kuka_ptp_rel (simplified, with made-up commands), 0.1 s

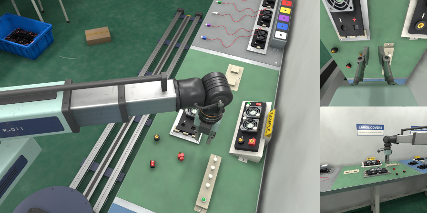R joints 61 91 101 101 1 -91 119, 376 -576 74, 1 1 -100, 0 -100 -1, 24. Torso joints 601. Base. Camera -75 -612 796, 56 23 -79, 37 -93 0

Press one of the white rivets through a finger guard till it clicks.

PTP_REL {A1 1.76, A2 -0.07, A3 0.4, A4 0.4, A5 -0.11, A6 0.30, A7 -2.00}
